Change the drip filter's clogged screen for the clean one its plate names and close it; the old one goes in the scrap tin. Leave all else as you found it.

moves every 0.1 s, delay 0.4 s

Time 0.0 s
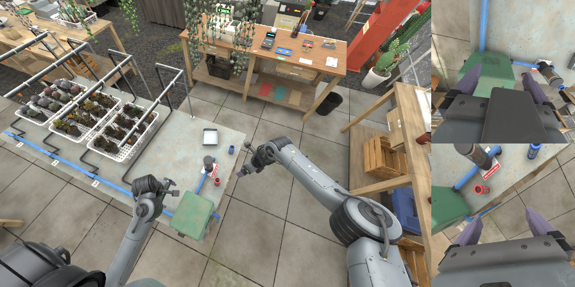C561 R540696322474596507572515568094e584598255 L446692288511599505534491594094e423647200

hold
R503500496498508499500 L498500496
R509500489496521499500 L495500489
R514501481494533499500 L494500484
R518501476492543498500 L494500483
R520500474492549498500 L495500489
R521500474493551499500
R521501474495551499500
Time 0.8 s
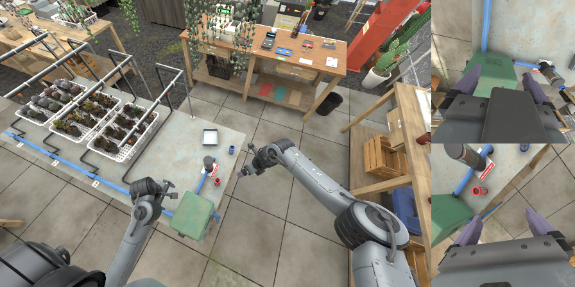C561 R544696317478597509589517543094e590600251 L445692284511599505534491594094e424645195

R520501473496551499500
R520501473497551500500
R521500473499552500500
R521500473500552501500
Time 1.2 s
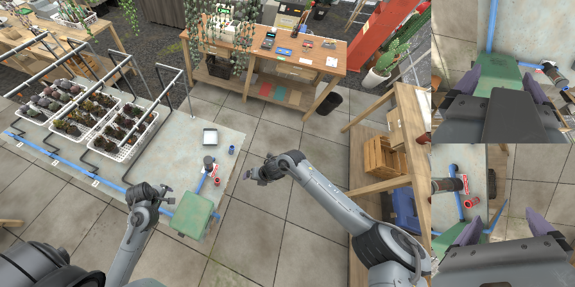C561 R553696306488599512593515467094e600606239 L443692282511599505534491594094e425643192

R520501473501552502500
R520501474502551502500
R521500474503551502500
R521500473505551504500e512503472
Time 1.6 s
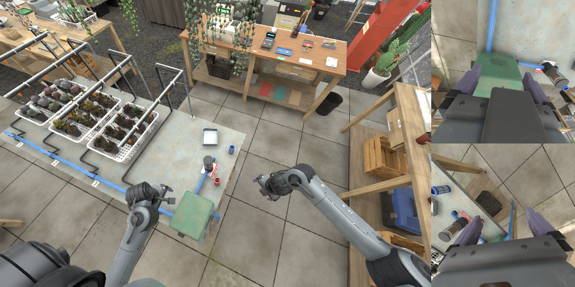C561 R562696294499599515541515410094e607612226 L443692281511599505534491594094e425643192

R520500473506551505500
R520500473506551506500
R519500473506551507500
R520500472507551507500
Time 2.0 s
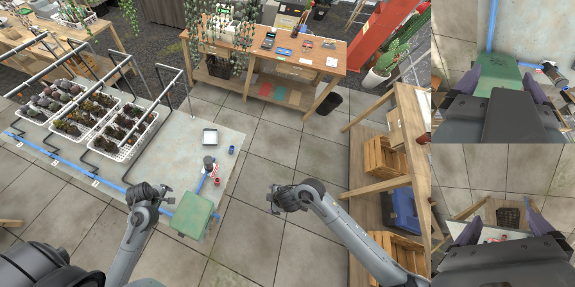C561 R572696282508598518465520409094e613615213 L443692282511599505534491594094e425643192

R520500472507551507500
R519501473508550508500
R519501474509550508500
R520500472509550509500e508487466
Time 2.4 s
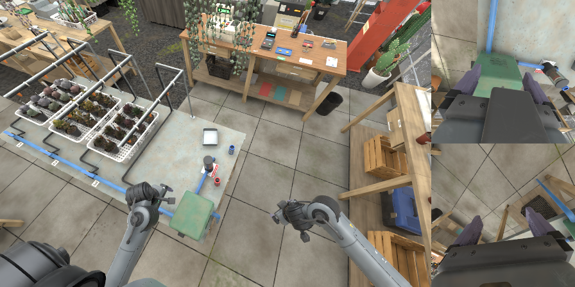C561 R581695270513597520409520464094e617615199 L443692282511599505534491594094e425643192

R520500473509550509500e508484467
R520500473510550508500e507484468
R519500473510549508500
R516500477509540507500
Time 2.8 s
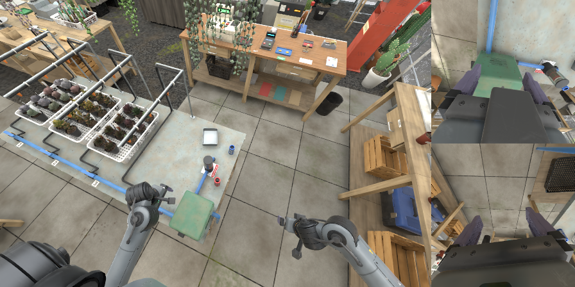C561 R589695257517596521409507540094e620612183 L443692281511599505534491594094e425643192

R511499485507529505500
R508500489505523505500
R506500491504518504500e493504481
R505500492504514503500e483518472
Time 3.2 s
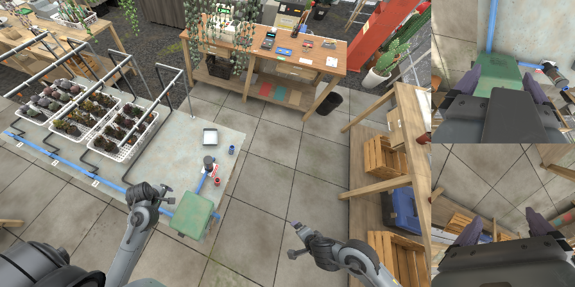C561 R598695246520596521458489590094e623604170 L443692281511599505534491594094e425643192

R504501491503513502500e479523471
R506500493502511501500e480520477
Re489511488
R502500499501501500500
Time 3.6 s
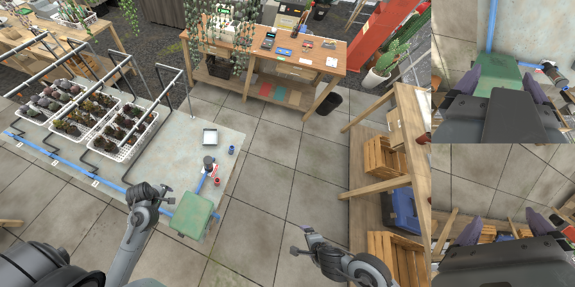C561 R601695242521595522487480597094e620606161 L443692281511599505534491594094e425643192

hold
hold
B500501501
B503506503
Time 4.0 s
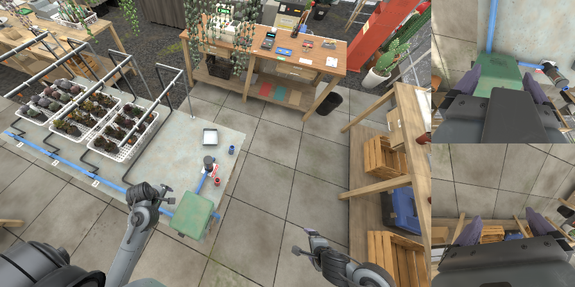C561 R602696240522595522497478598094e615611155 L443692282511599505534491594094e425643192

B506513507
B510522513
B514530518
B517538522
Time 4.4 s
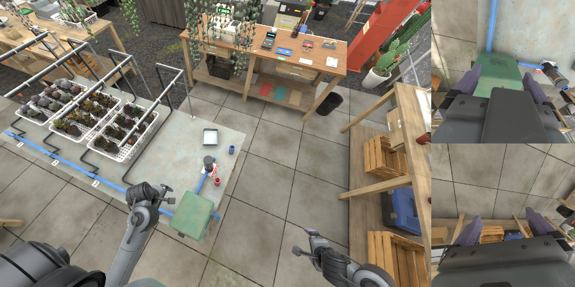C561 R602695240522595522497478597094e615611156 L443692282511599505534491594094e424643193

B519544525
B522550528
B524554531
B525558533
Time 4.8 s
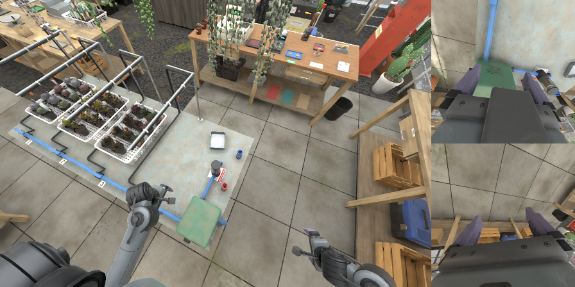C561 R592692240522595522496478597094e605607155 L432688281511599505534491594094e414639191

B525560534
B526562535
B526562536
B526561535
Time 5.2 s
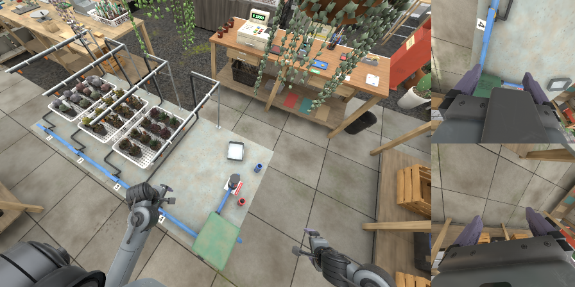C560 R597698247521595523495478597094e611613162 L437694286511599505533491594094e420645196

B525558533
B524554531
R500500500 B522549529
B519544525
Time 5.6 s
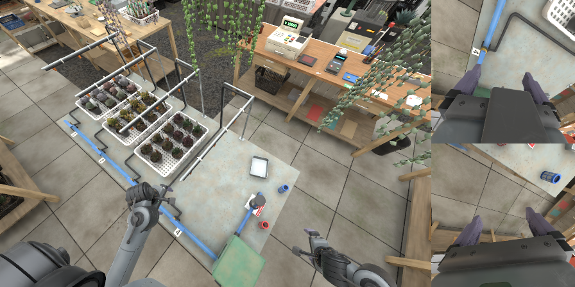C560 R597694249521595523494478597094e612609164 L437690286511599506532491594094e421641196

B516538521
B514531518
B511523514
B507515509
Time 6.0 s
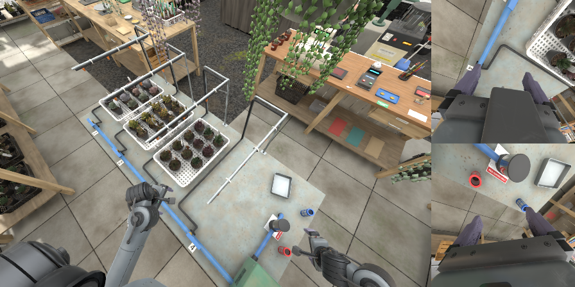C561 R595695242521595523495478597094e609610157 L435691281511599505533491594094e419643191

hold
hold
hold
hold
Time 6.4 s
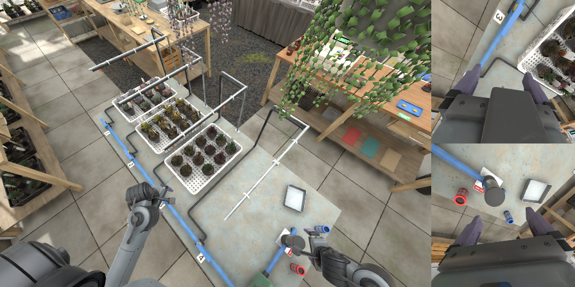C562 R597696236522595522497478597094e610611151 L438692278511599505535491593094e420643189

hold
hold
R499512500496505506488e476534501
R497526498491509512500e452564507
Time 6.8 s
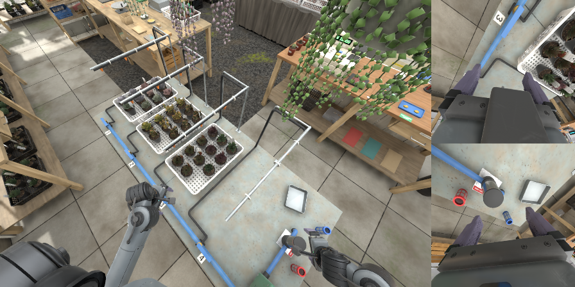C561 R602693240522595522498478598094e614609155 L444690283511599505535491593094e424641194

R493539495489511514500e452559518
R495544496489512513500e468539527
R497541498491508509500e482522522
R498534499495504505500
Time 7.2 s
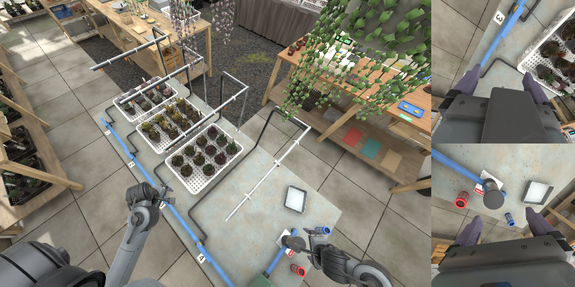C561 R602699240514598515506484599094e604622156 L444690283511599505535491593094e424641194

R498526498498502502500
R500518499499501501500
R500510500
hold
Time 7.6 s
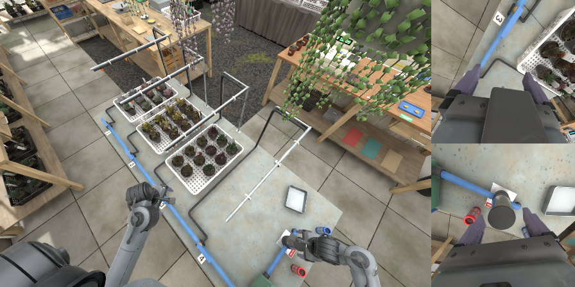C561 R600717238501600501520499598082e594634165 L444690283511599505535491593094e424641194

hold
hold
hold
R500500500500501500460
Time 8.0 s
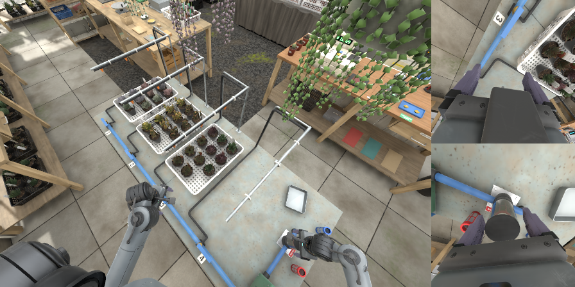C561 R600722238500600500521500598082e593635166 L444690283511599505535491593094e424641194

R500500500500500500460
R500500500500500500460
hold
R500500500500500500460
R500500501500500500490
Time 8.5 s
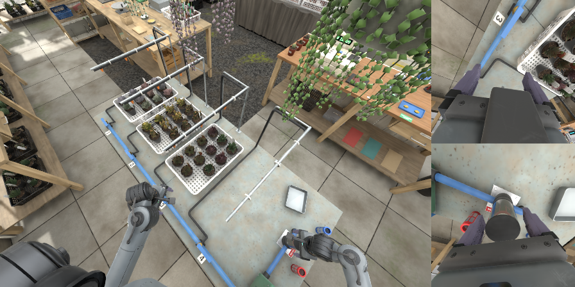C561 R600722238500600500521500598082e593635165 L444690283511599505535491593094e424641194

R499500501500496500490
R499500501500489500490
R500500500500476500490
R500499500500459500500
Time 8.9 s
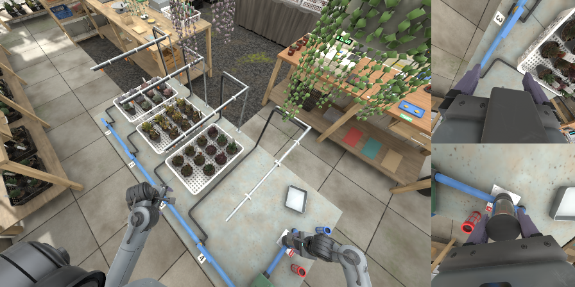C561 R600722238500600500521500598058e593635165 L444690283511599505535491593094e424641194

R500499501500448500500
R500499501500445500500
R499499501500445500500
R499499501500446500500
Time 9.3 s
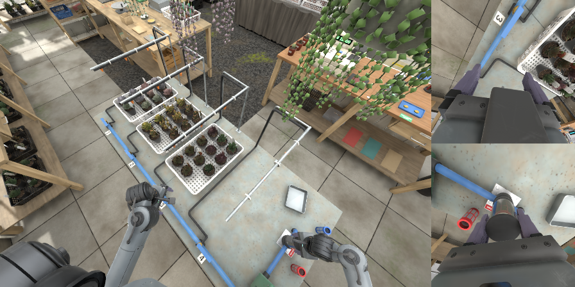C561 R600722238500600500494500600058e597632166 L444690283511599505535491593094e424641194

R499499501500446500500
R499499501500446500500
R499499501500446500500
R499499501500446500500
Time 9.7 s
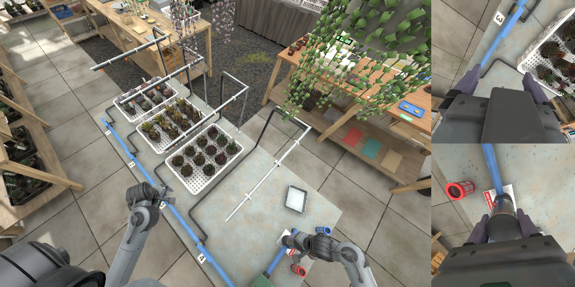C561 R600722238500600500422500563058e605626168 L444690283511599505535491593094e424641194

R499499501500446500500
R499499501500446500500
R499499501500445500500
R498499501500445500500
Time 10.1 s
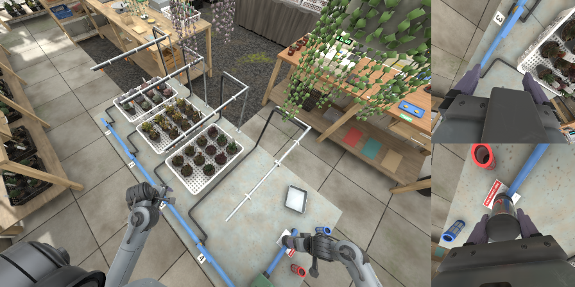C561 R600722238500600500401500484058e610621170 L444690283511599505535491593094e424641194

R498499501500446500500
R498499501500446500500
R498499501500446500500
R498499501500446500500
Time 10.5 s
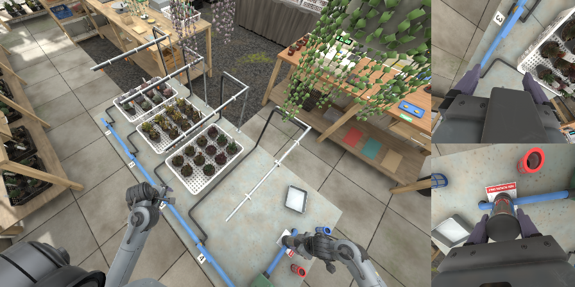C561 R600721238500600500446500416058e614617173 L444690283511599505535491593094e424641194

R498499501500445500500
R498499500500445500500
R498499500500446500500
R498499500500446500500
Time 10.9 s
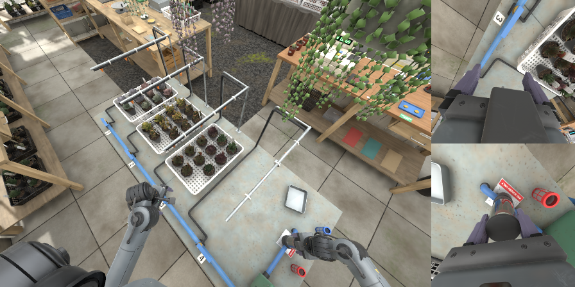C561 R600721238500600500526500403058e617614176 L444690283511599505535491593094e424641194

R499499500500446500500
R499499500500446500500
R499499500500445500500
R499499500500445500500
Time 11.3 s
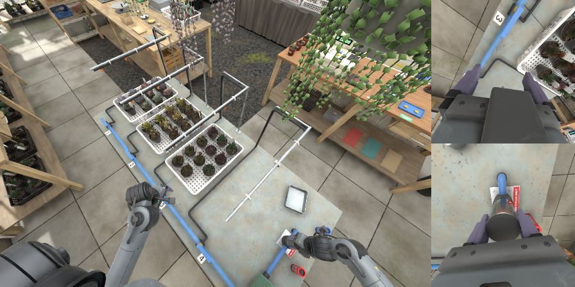C561 R600721238500600500589500455058e619610178 L444690283511599505535491593094e424641194

R499499500500446500500
R499499500500446500500
R499499500500453500500
R499499500500470500500
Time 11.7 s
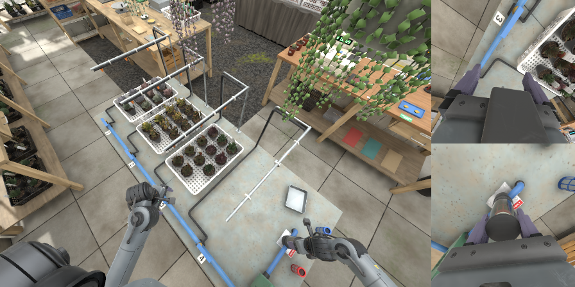C561 R600721238500600500593500536058e621608181 L444690283511599505535491593094e424641194

R500499500500482500500
R500499500500486500500
R500499500500487500500
R500499500500487500500
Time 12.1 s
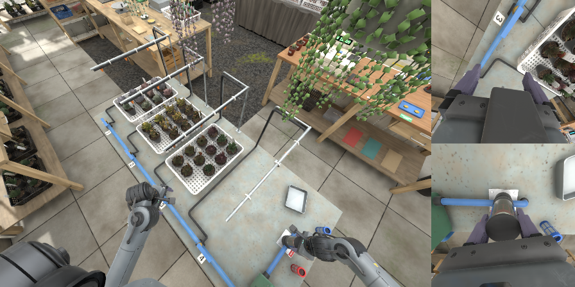C561 R600721238500600500545500589058e622606182 L444690283511599505535491593094e424641194

R499499501500487500500
R498499501500486500500e505489512
R499499501500489500500e508483518
R500499500500495500500
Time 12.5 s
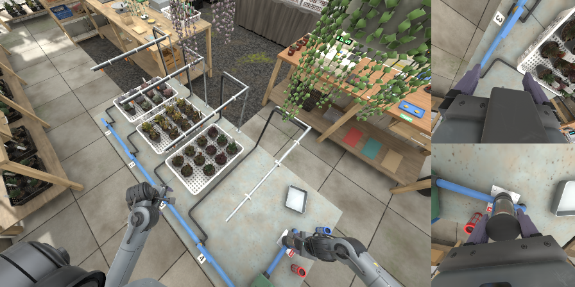C561 R600721238500600500524500597058e622605183 L444690283511599505535491593094e424641194

hold
hold
hold
R500500500
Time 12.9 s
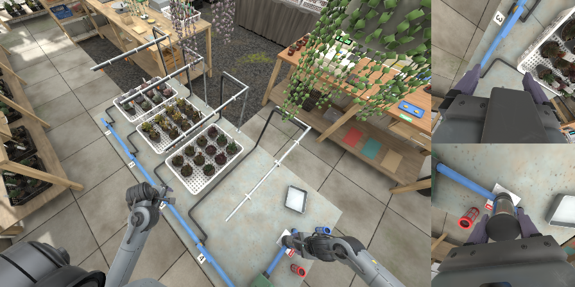C561 R600721238500600500507500600058e624601188 L444690283511599505535491593094e424641194

hold
hold
hold
R500500500500500500512
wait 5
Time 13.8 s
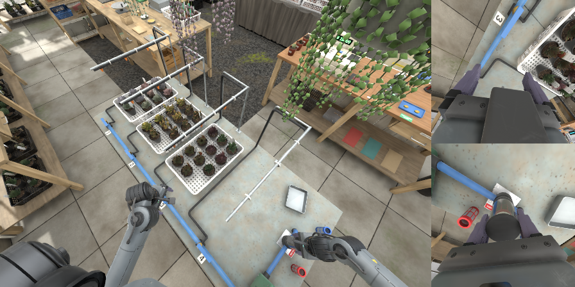C561 R600721238500600500507500600058e624601188 L444690283511599505535491593094e424641194

R500500500500507500500
R500500500500527500500
R500499500500544500500
R500500499500551500500
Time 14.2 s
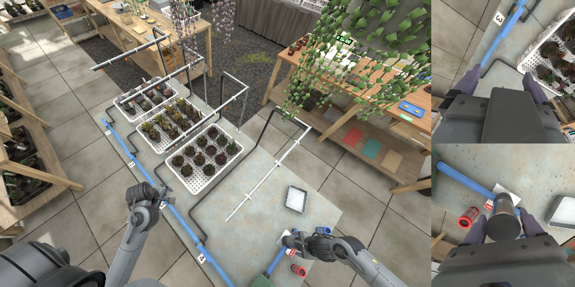C561 R600721238500600500507500600070e624601188 L444690283511599505535491593094e424641194

R500500500500552500500
R500500500500552500500
R500500500500552500500
R500500500500552500500
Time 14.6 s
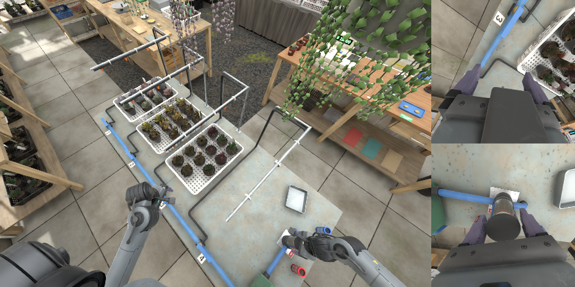C561 R600720238500600500560500580070e624602185 L444690283511599505535491593094e424641194

R500500500500552500500
R500500500500552500500
R500500500500552500500
R500500500500552500500
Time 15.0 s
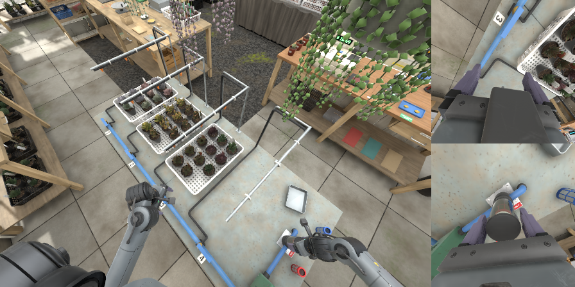C561 R600720238500600500599500512070e622605183 L444690283511599505535491593094e424641194

R500500500500552500500
R500500500500552500500
R500500500500552500500e498503497
R500500500500552500500
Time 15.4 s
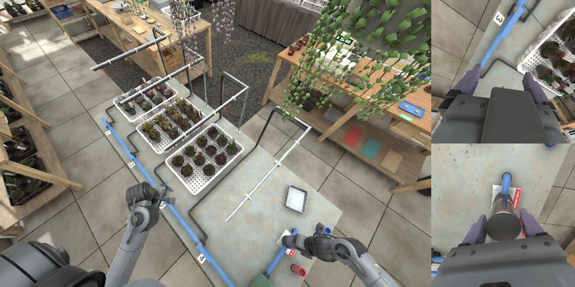C561 R600720238500600500578500437070e621607180 L444690283511599505535491593094e424641194

R500500500500552500500
R499500500500552500500
R499500500500552500500
R500500500500552500500
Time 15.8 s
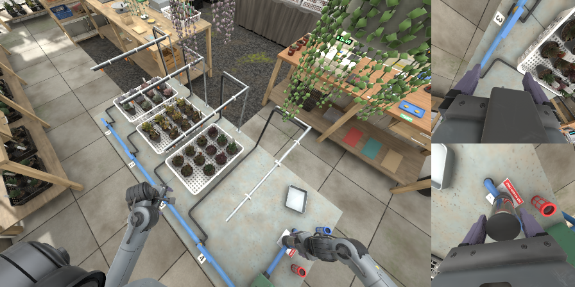C561 R600720238500600500508500400070e620609179 L444690283511599505535491593094e424641194

R500500500500552500500
R500500500500552500500
R500500500500552500500
R500500500500552500500
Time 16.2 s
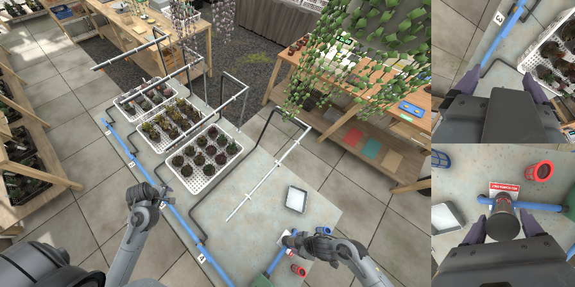C561 R600720238500600500434500425070e618612176 L444690283511599505535491593094e424641194

R500500500500552500500e496506496
R500500500500552500500
R500500500500552500500
R500501500500552501500
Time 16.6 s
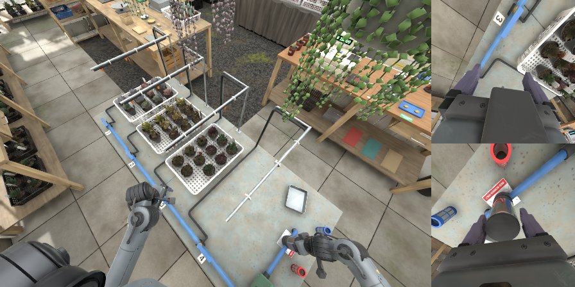C561 R600720238500600500400500496070e615616173 L444690283511599505535491593094e424641194

R500500500500552500500
R500500500500552500500
R499500500500548500500
R500500500500536500500
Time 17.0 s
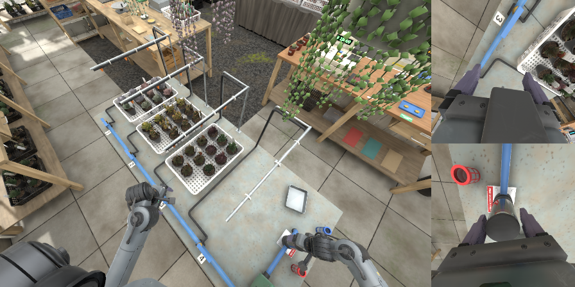C561 R600720238500600500428500569070e612619171 L444689283511599505535491593094e424641194

R500500501500526500500
R501500500500522500500
R500500501500521500500e491507496
R499500500500517500500e483514493
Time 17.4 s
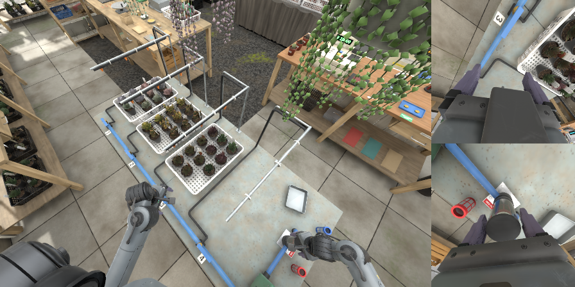C561 R600720238500600500489500599070e608623169 L444689283511599505535491593094e424641194

R500500499500509500500
R500501499
hold
hold
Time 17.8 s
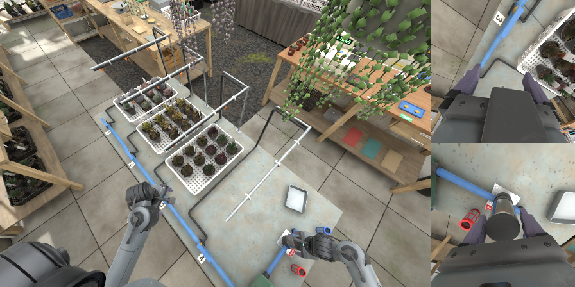C561 R600720238500600500520500598070e604627167 L444690283511599505535491593094e424641194

R499500500500499500460
R500500500500500500460
R501500500500500500460
hold
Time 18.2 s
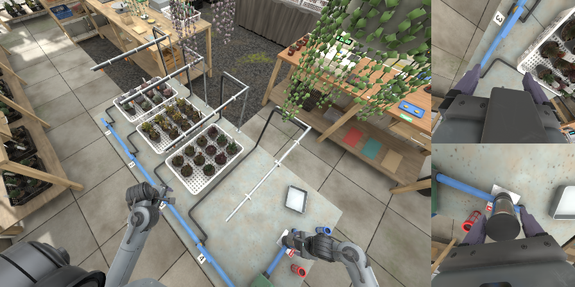C561 R600721238500600500522500598070e603628167 L444690283511599505535491593094e424641194

R500500500500500500460
R500500500500500500490
R500500500500490500490
R500500500500469500490
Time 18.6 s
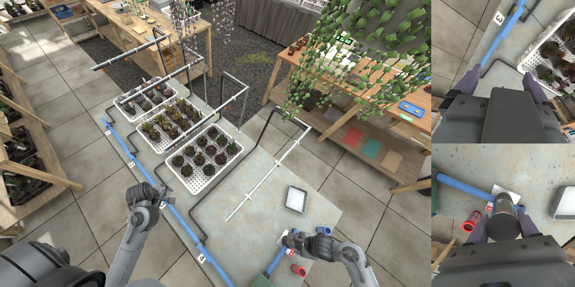C561 R600721238500600500522500598059e603628167 L444690283511599505535491593094e424641194

R500499500500453500500
R500499500500448500500
R500499500500448500500
R500499501501448500500
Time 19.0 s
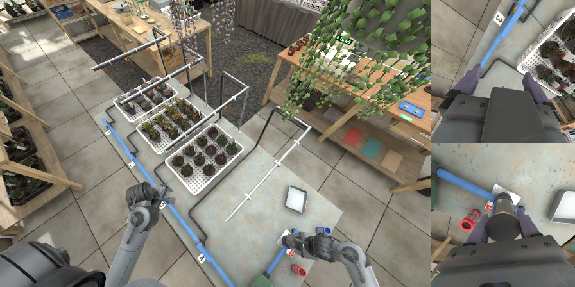C561 R600721238500600500500500600059e605626168 L444690283511599505535491593094e424641194

R500499501501448500500
R500499501501448500500
R499499501501448500500
R499499501501448500500
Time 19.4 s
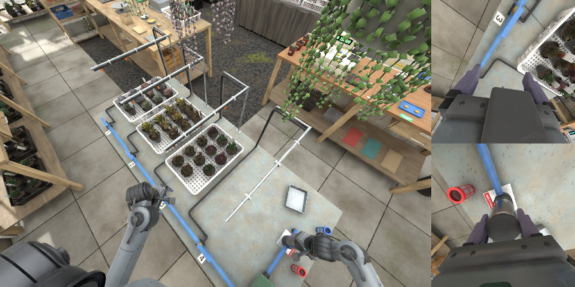C561 R600720238500600500428500569059e610622170 L444690283511599505535491593094e424641194

R499499501500448500500
R499499501500448500500
R499499501500448500500
R499499501500448500500
